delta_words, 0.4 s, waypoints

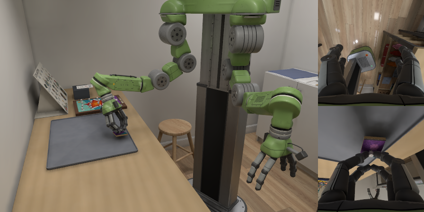R -194 542 1077, 39 87 -31, 63 0 77, 8, tips 18 -11 147, 18 13 147, -18 6 145, -18 -8 144. L 355 504 654, 0 100 0, -91 0 -41, 126, tips 18 74 147, 18 -74 147, -18 -74 147, -18 74 147. Base. Camera 601, 0 37 93, 100 1 0

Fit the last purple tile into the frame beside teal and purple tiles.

R up 12 near 1 tipaway 0 close 8t500505498i500492497m500499500r500501499 L right 0 B500500500
